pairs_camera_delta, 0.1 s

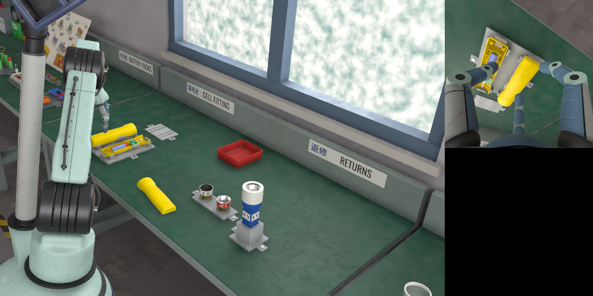R -442 -83 1678, 0 88 48, -66 -37 66, 78, tips 0 -47 146, 40 24 147, -40 24 146. Base. Camera 866, 4 -87 -49

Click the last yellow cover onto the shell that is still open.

position x=+6 y=-13 z=-15 grip=+3 thumb thumb_x=+0 thumb_y=-2 thumb_z=+0 index index_x=+2 index_y=+0 index_z=+0 middle middle_x=-2 middle_y=+1 middle_z=+0 | base forward=+0 left=+0 turn_left=+0.0
